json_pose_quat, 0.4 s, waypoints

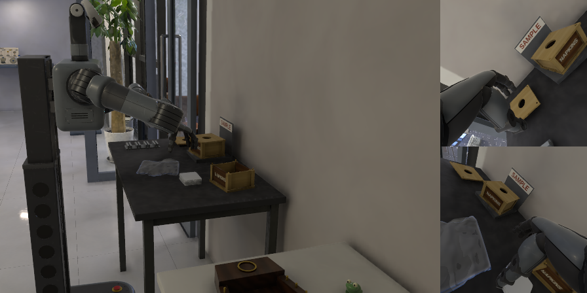R 447 71 952, -2 7 -100, 88 48 2, 96, tips 17 -10 123, 29 103 124, 6 104 125, -18 104 121. L 433 521 984, 25 21 -95, -97 -1 -26, 66, tips 16 -5 123, 27 -88 125, 6 -88 124, -16 -88 121. Base. Camera 151 -1732 1460, 25 93 -26, 97 -25 2
{"right": {"position": [0.447, 0.071, 0.952], "rotation": [0.025, -0.510, -0.860, -0.025], "gripper": 0.096, "thumb": [0.017, -0.010, 0.123], "index": [0.029, 0.103, 0.124], "middle": [0.006, 0.104, 0.125], "ring": [-0.018, 0.104, 0.121]}, "left": {"position": [0.433, 0.521, 0.984], "rotation": [0.164, -0.710, 0.685, -0.017], "gripper": 0.066, "thumb": [0.016, -0.005, 0.123], "index": [0.027, -0.088, 0.125], "middle": [0.006, -0.088, 0.124], "ring": [-0.016, -0.088, 0.121]}, "base": [0.000, 0.000, 0.000]}

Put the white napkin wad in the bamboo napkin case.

{"right": {"position": [0.464, 0.016, 0.950], "rotation": [0.030, -0.630, -0.774, -0.055], "ring": [-0.018, 0.103, 0.121]}, "left": {"rotation": [0.164, -0.707, 0.688, -0.018], "index": [0.028, -0.088, 0.125], "ring": [-0.017, -0.088, 0.121]}}
